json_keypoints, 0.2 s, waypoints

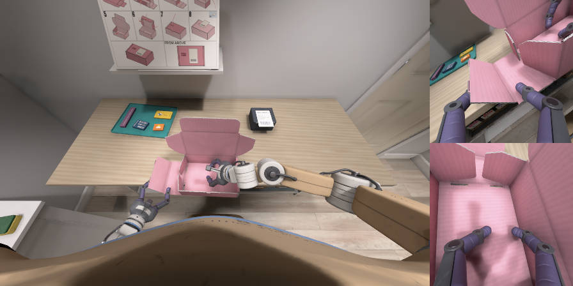R 336 21 866, 38 49 -78, 92 -25 29, 35, tips 0 -26 145, 0 26 147. L 267 229 870, 88 -20 -42, -38 -84 -38, 50, tips 0 34 146, 0 -33 146. Base. Head 0 56. Camera 83 1 1472, 56 0 -83, 0 -100 0
{"right": {"points": [291.0, -37.8, 959.6, 310.4, 28.4, 857.6, 361.8, 14.4, 873.4], "thumb": [0.0, -26.1, 145.5], "index": [0.0, 26.0, 146.6]}, "left": {"points": [161.5, 253.2, 920.2, 254.2, 199.3, 856.0, 280.7, 258.6, 883.0], "thumb": [0.0, 34.0, 146.1], "index": [0.0, -32.9, 146.4]}, "base": [0.0, 0.0, 0.000], "head": [0.002, 0.978]}

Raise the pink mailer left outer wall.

{"right": {"points": [288.8, -37.7, 953.3, 302.4, 28.6, 848.4, 366.1, 11.7, 868.7], "thumb": [0.0, -39.1, 147.8], "index": [0.0, 25.8, 146.5]}, "left": {"points": [165.1, 241.7, 931.3, 254.8, 201.2, 854.3, 287.2, 234.9, 905.8], "thumb": [0.0, 33.3, 146.7], "index": [0.0, -33.2, 146.2]}, "base": [0.2, 0.6, -0.001]}
